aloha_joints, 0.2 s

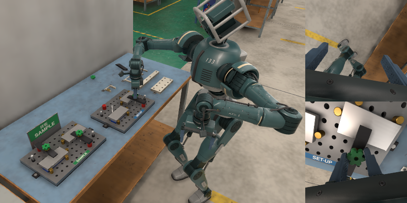R joints 71 53 -76 116 -101 93 -96, 405 -214 85, 0 0 -100, -39 -92 0, 33. L joints 116 77 -107 117 99 -95 86, 373 349 195, 0 0 -100, 72 -70 0, 110. Torso joints 388. Base. Camera 895 896 941, -39 -70 -60, -89 45 5
[2.023, 1.342, -1.873, 2.050, 1.727, -1.650, 1.497, 1.00, 1.234, 0.930, -1.334, 2.021, -1.770, 1.621, -1.674, 0.30, 0.388, 0.000, 0.000, 0.000]

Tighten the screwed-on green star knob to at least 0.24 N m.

[2.022, 1.342, -1.873, 2.050, 1.727, -1.650, 1.497, 1.00, 1.208, 0.925, -1.303, 2.021, -1.781, 1.639, -1.195, 0.00, 0.388, 0.000, 0.000, 0.000]
